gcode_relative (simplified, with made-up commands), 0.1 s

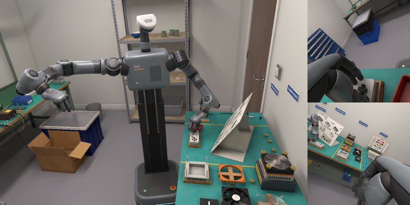R 500 -418 434, -12 15 -98, 43 90 8, 0, tips 24 44 80, 24 48 124, 6 44 75, -13 40 67. L 225 281 66, 3 -4 -100, -43 90 -5, 33, tips 17 -20 124, 26 -70 125, 6 -70 125, -13 -40 67. Base. Camera 1491 -17 910, -90 2 -44, 6 99 -8

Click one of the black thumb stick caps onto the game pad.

T2 G91 G1 X3.7 Y1.4 Z10.4 A0.0 B0.0 C0.0 S30.1
